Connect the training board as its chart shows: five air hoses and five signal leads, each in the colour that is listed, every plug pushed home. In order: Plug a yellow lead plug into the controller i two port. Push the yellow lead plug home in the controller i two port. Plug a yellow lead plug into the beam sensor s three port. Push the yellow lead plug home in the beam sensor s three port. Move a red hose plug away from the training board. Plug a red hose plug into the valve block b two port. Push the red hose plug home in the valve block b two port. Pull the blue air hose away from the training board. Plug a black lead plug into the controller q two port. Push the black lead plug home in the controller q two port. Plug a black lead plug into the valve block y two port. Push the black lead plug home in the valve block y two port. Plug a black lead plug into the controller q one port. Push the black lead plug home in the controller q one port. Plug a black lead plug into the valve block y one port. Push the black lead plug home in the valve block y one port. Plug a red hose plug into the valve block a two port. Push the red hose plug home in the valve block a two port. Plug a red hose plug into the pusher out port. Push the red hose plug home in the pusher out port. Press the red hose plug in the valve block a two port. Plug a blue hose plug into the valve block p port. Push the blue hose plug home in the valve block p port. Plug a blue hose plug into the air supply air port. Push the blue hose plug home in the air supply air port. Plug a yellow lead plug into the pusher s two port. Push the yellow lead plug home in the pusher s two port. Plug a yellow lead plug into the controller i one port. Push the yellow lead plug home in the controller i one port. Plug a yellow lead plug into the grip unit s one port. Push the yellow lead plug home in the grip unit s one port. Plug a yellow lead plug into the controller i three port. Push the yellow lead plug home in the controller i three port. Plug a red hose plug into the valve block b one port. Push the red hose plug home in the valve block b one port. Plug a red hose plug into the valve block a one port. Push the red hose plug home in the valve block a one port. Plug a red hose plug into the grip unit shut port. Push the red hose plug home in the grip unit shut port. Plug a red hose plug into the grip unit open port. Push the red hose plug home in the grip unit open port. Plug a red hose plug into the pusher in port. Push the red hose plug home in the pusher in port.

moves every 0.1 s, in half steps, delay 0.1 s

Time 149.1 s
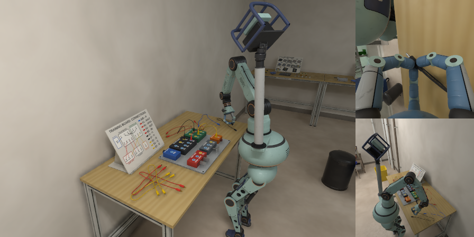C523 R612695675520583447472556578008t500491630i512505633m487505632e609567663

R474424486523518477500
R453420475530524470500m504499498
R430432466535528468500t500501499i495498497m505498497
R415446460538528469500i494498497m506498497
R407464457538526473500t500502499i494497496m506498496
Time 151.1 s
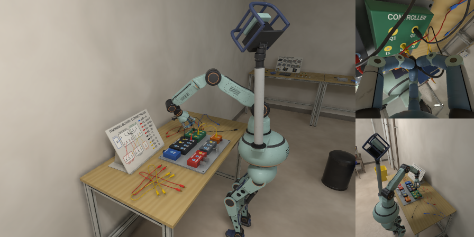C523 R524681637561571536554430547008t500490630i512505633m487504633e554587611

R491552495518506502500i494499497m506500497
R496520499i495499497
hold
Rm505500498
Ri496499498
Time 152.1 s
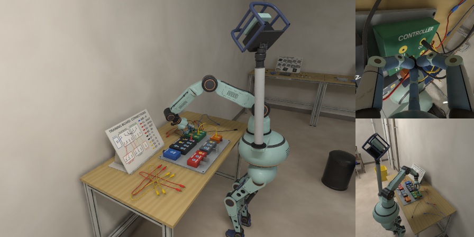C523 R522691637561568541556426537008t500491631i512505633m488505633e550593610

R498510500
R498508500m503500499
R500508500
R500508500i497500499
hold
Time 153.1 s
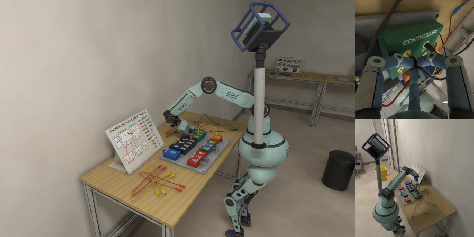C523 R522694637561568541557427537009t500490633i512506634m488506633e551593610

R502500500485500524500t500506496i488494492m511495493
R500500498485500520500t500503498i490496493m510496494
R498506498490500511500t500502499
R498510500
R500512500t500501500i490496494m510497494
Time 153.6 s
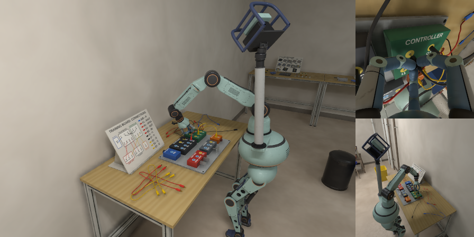C523 R522694636549581533568441544006t500494629i512505633m487505633e555585612

R500510502
hold
hold
Ri491496494
Rt500499501i492497495m509498495
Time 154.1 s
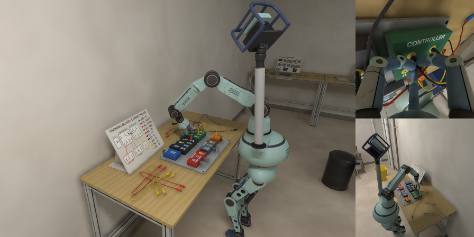C523 R521695636549581532568442544006t500494629i512506634m487505633e555586612

R500504500t500495502i496499497m504500497
Rt500489503i502503498m499503498
Rt500488503i504504499m496505499
Ri505504500m496505500
Rt500494501
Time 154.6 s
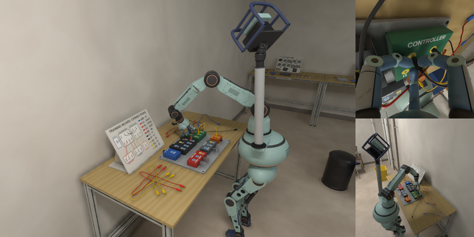C523 R521696636549581532568442545017t500484632i515508632m485508632e555586612

Rt500495501i501501500
Rm500500501
Rt500496502m500499500
hold
R502500500500500502500
R502500502497500506500
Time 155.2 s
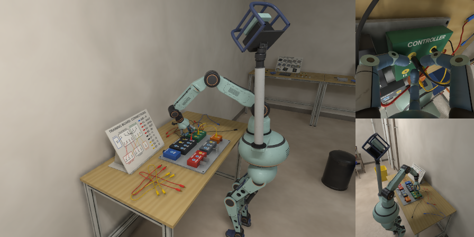C523 R521696636548582532568442545023t500480632i517510632m483509633e555585613

R504500503492500513500
R506498503485500524500
R506496503478500531500t500501500
R506496503475500535500
R506496503475500537500t500502499
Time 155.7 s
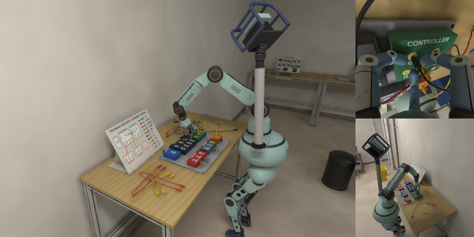C523 R522696636531593521578463551024t500479634i517510632m483509633e564574617

R506498503475500537500t500502499
R506498503477500533500
R506498503482500528500
R504498503487500518500
hold
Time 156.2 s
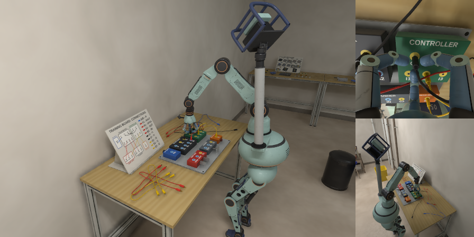C523 R523695636502600502583498555023t500481633i517510632m483509633e574565622

R500500500498500502500
hold
hold
Rt500505500i496497500m504498500
hold
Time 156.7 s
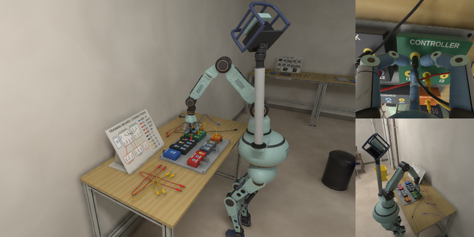C523 R523695637500600500583500555021t500482633i516509632m484509632e575564622

Ri496497500m504498500
Rt500504500i496498500m505498500
Rt500504500i496498500
Rt500504500i500501500m504498500
Rt500505497i492495495m507496495
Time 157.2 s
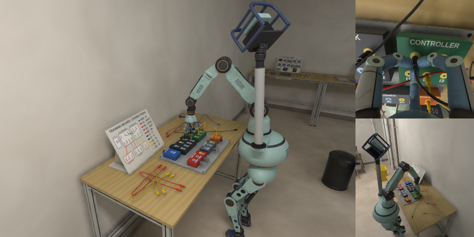C523 R522695637500600500583500555010t500487633i512507633m489506633e575564622

Rt500510492i485491488m514492488
R500502502i485491489m514492489
R498504502t500508494i487492491m512493491
R498508500t500508495i488493492m511494492
R500516500i487492491
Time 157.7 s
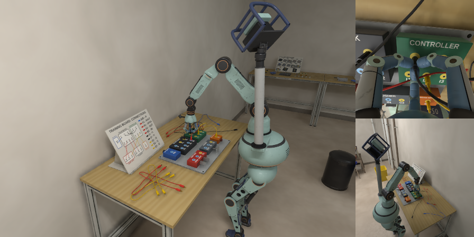C523 R522695637500600500583500555007t500489632i511507632m490506632e574565623

R500522500t500509494i486492490m513493491
R500522500t500510494i485491489m514492490
R500520500t500510493m514492489
R500516500
R500514500t500511493i484490488m515491489
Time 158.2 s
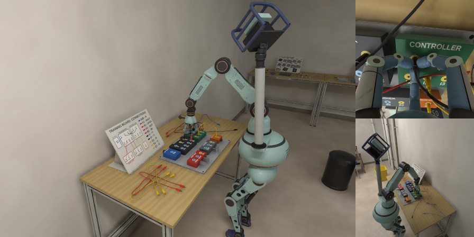C523 R522697637500600500583500555008t500489631i511507632m490506631e573566623

R500508500m516491489
R500504500t500512492i483490486m517491487
R500502500i483490487
R500500500t500512492m516491487
Ri484490487m516491488
R500500500t500508495i488492491m512493492
Ri489493492m511494493
Rt500507496m510494493
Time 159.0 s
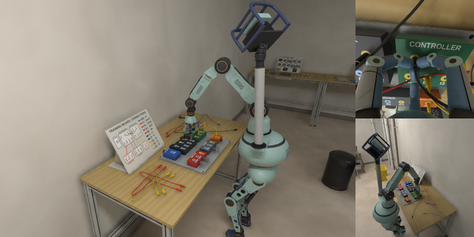C523 R522697637500600500583500555008t500488632i511506632m490505632e574566623

Rt500506496i490494493m509495493
Rt500501498i496497497m504498497
Rt500495500i503501500m497502500
Rt500493500i506503500m494504500
Rt500493501i506504500m493505501
R500500500t500497501
Ri502501500m498501500
hold
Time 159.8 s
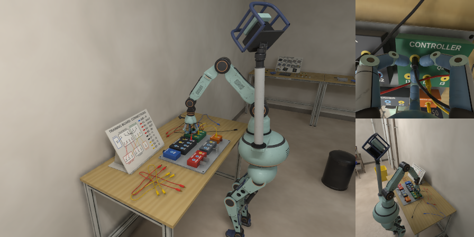C523 R522697637500600500583500555023t500481633i517510632m483510633e574565623

hold
hold
R500494500
R500484500m500500501
R502468500500494500500
R504450503501480496500i499500500
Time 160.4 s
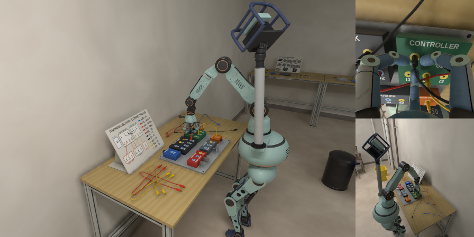C523 R522695637500600500583500556023t500481633i517510632m483510632e575565623

R513440506501460492500
R531444512502438486500
R552458521500426482500
R569474529496422481500
R588486538495420479500
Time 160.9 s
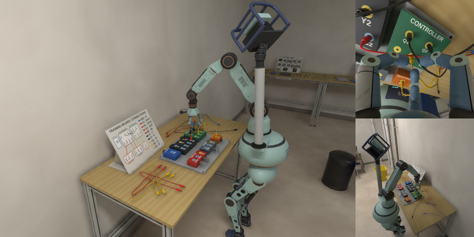C523 R533681641511599503539493592022t500481633i516510632m483510633e585557621

R603494544493420479500
R611498547491422479500
R617502548489424476500
R617502548487426476500
R617500548485428478500
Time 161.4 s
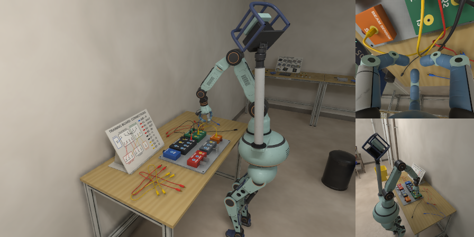C523 R563680654526596507467502595022t500481633i516510632m483510633e594552624

R618502550483430476500
R616508550481430475500
R615516548477428475500
R611526545475428472500
R599538542473428472500
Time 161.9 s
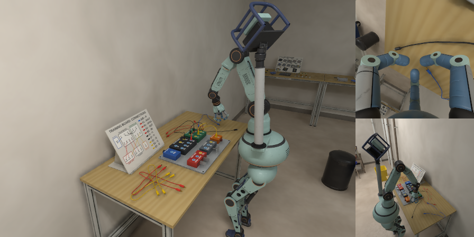C523 R595683667541591511419530551022t500481633i516510632m483510633e600551630

R586550536470428472500
R567552527473438474500
R542544518478454481500
R523542511482464485500
R515558506480460483500
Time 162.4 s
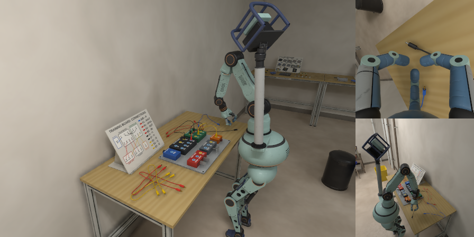C523 R611695674552584514415553497022t500481633i516510632m483510633e595560643

R512560504482464485500
R506534503489480492500
hold
hold
hold
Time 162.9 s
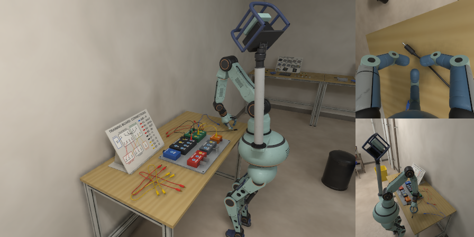C523 R613703674555582515421557478022t500481633i516510632m483510633e589567649

R513506506
R527514510
R535520511
R533524510
R523520507502500502500
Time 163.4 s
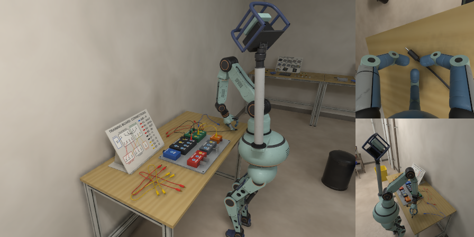C523 R619707677555582515421557478022t500481633i516510632m483510633e591570654

R512514504
R508514501
R508518501
R506514501
hold
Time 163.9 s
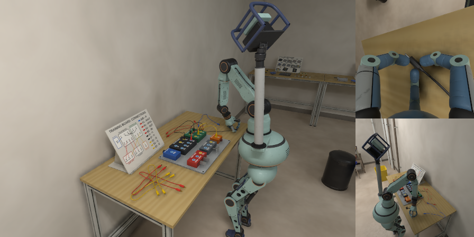C523 R622711677554583516420556478021t500481633i516508632m484508632e591573657

Ri501501501
hold
R502504502500500498500t500505499i497499501m504499500
hold
R500504502t500505500i496499501m504499501
Rt500504500i495499500m504499500
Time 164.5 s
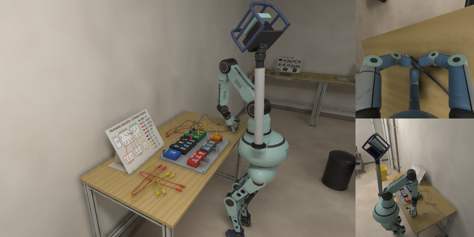C523 R622711678554583516420556478014t500485632i514506632m486507632e591573658

Rt500500499i498500499m502500499
Rt500502498i497499497m504499497
hold
Rt500503499i496499498m504499498
R500504500
Rt500503500i495499498m505498498
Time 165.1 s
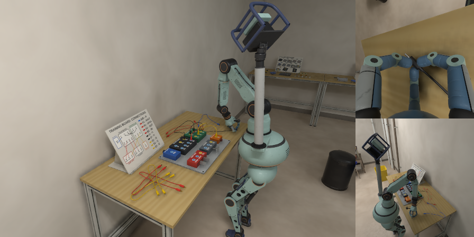C523 R622711678554582516420557478011t500487631i513506632m488506632e590573658

R502506500t500502501m504499498
hold
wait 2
R502504500
R502496500
R500486500
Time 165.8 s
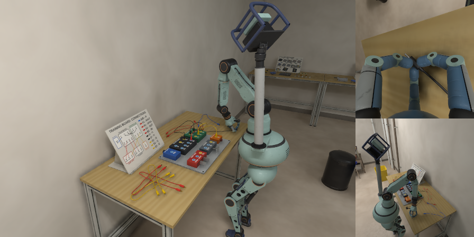C523 R622711678554582516420557478011t500488631i513506632m487506632e590573658

R500472500i495498496m506498496
R500458500t500501499i494498496
R500452500i493498496m507498496
R500452498t500501499i492498495m508497495
R500460500
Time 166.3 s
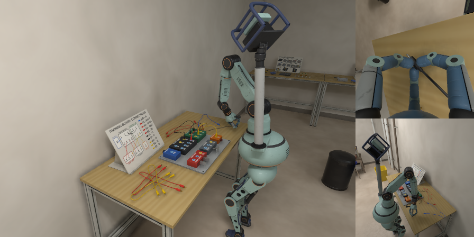C523 R622700677554582516420557478009t500489631i512505632m488506632e596563650

R500474500m508498495
R500486500
Rt500502499i494498497
Rm505498497
Ri495498497
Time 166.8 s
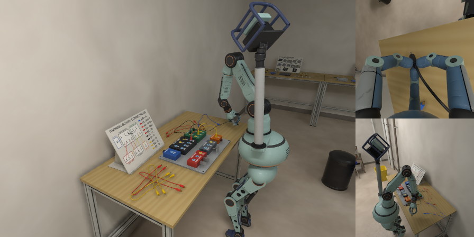C523 R622696677555582516421557478008t500488632i511505631m490506631e598560647

hold
hold
R498482502502504502500t500504497i492497494m508496494
R496456501506508503500
R478434501513518508500t500505497i492496494
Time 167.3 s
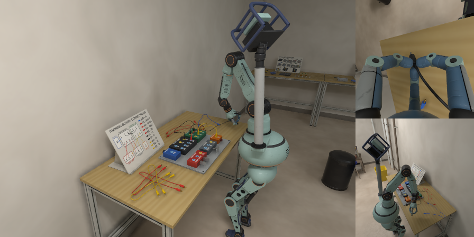C523 R621693678554583515420556481008t500488631i511505631m489506631e599559646

R452424500520528513500
R425426502522532513500
R405434501522534513500
R393446502520532513500
R385456499518530515500
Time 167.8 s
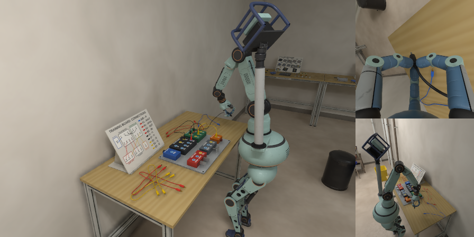C523 R600673678548586518413546516008t500488631i511505631m490506631e604549629

R381466496516530514500
R382474494515528512500
R378478490515526512500
R381484488515526512500t500504497i493496495m507496495
R379488484515526512500
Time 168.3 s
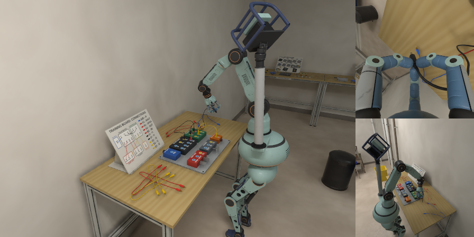C523 R568665675543588519416531545008t500488631i511505631m490506631e595552627

R380494478515526512500
R383498472514528514500
R383500468514530514500
R386502460514530514500
R387504453516530516500
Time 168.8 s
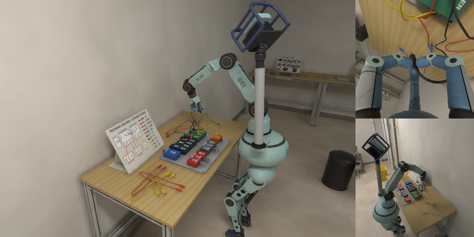C523 R535664667538590521429514569008t500488631i511505631m490506631e580561626

R395502443516532516500
R400502434516534518500
R408502421515536520500
R419502410515538520500
R435502400515542520500
